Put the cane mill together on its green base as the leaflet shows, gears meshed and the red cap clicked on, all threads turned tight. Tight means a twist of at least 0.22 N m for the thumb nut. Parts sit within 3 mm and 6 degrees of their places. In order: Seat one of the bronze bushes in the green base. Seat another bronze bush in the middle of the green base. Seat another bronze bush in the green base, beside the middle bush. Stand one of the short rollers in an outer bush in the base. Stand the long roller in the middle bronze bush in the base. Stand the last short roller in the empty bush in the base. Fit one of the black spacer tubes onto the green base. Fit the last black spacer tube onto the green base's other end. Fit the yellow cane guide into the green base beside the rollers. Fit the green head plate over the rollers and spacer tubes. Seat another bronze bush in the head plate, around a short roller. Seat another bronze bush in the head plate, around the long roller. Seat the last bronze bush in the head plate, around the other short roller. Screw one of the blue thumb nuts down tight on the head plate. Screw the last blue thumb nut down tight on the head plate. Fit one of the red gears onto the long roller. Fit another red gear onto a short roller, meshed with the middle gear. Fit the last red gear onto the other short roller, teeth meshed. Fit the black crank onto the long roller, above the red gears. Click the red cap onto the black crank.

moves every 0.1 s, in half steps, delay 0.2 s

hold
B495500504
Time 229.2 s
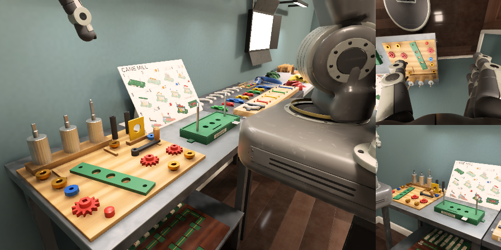C522 R444498327500600500431500428152t500408676i530590678m500590678r470590678e538418357

B484500512
B474500519
B474500520
B485500512
hold
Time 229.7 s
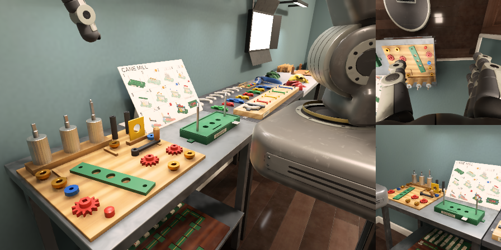C522 R451498316500600500434500425152t500408676i530590678m500590678r470590678e542418352

hold
hold
hold
hold
hold
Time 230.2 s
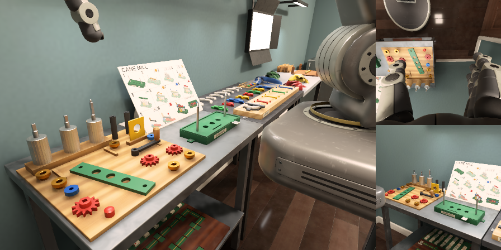C522 R453498313500600500435500424152t500408676i530590678m500590678r470590678e545418348

Ri500501499r500501499
Ri500509496r500509496
Ri500517491r500517491
Ri500527485r500527485
Ri500521487r500521487
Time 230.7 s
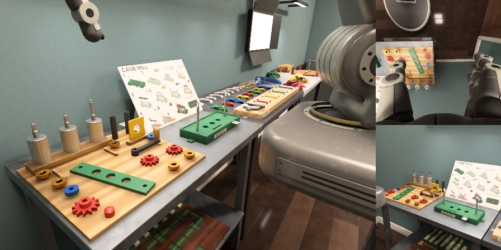C522 R453498314500600500435500424152t500408676i530595676m500590678r470595676e545418348

Ri500516489r500516489
Ri500509492r500509492
hold
hold
R496498507t500507500m500494500
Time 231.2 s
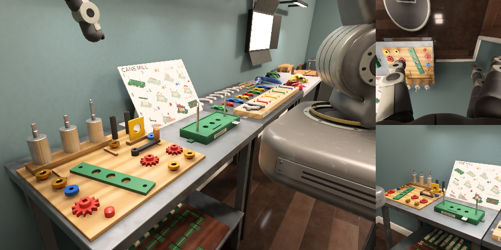C522 R453498314500600500435500424152t500407676i530621660m500590678r470621660e545418348

R489500518t500512500m500488500
R478514533500502500500t500511500m500489500
R468530549500506500500t500510499m500490499
R459544563500510500500t500508499m500490499
R453554572500514500500t500507500m500489500
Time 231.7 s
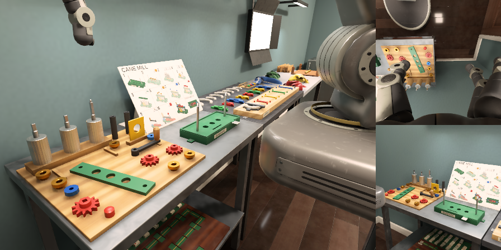C522 R450499317500600500434500425138t500418677i530624657m500579679r470624657e543419349

R452560576500516500500t500506500m500488500
R452562576499516502500t500507500m500487500
R452562574499518502500t500507500m500488500
R452562574499518502500t500508499m500488500
R453566572502518501500t500508500m500488500
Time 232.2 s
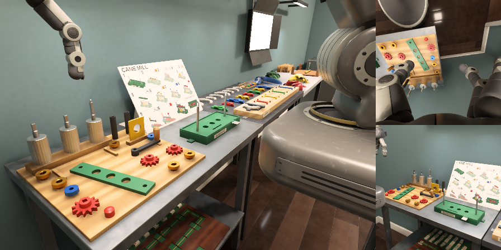C522 R436516339501600500424500435108t500429676i530624657m500560678r470624657e532424355

R456570569502518501500t500509500m500488495
R459576563499518502500t500509500m500488490
R463582558499516502500t500510500m500487483
R468588549501516502500t500510500m500490487
R474594541501518502500t500510500m500497493
